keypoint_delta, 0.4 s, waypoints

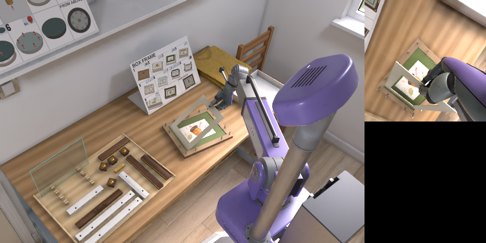R 227 1229 1259, -75 52 -42, 40 85 34, 0, tips 15 42 122, 22 53 120, 3 52 122, -13 51 119, -27 50 106. Base. Camera 1390, 5 73 68, 100 -6 0

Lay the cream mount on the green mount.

R501504501497493499497494498t501531482i498479490m501492495r501499500l500500500 B500500500
